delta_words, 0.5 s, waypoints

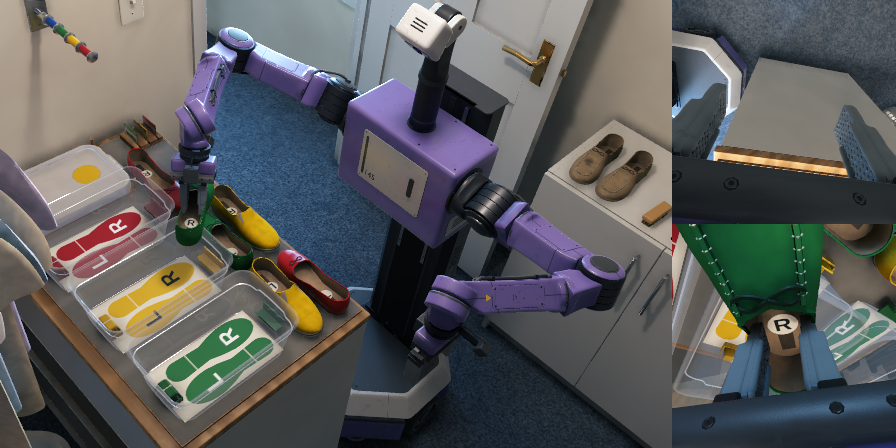R -197 1211 1180, -1 94 -33, 100 0 -3, 28. L 318 1224 809, 0 100 0, -71 0 -70, 94. Base. Camera 2204, 8 72 69, 99 -11 0

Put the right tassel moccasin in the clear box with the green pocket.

R right 23 down 1 near 139 cw 22 open 12 L right 0 tipaway 0 B500500500
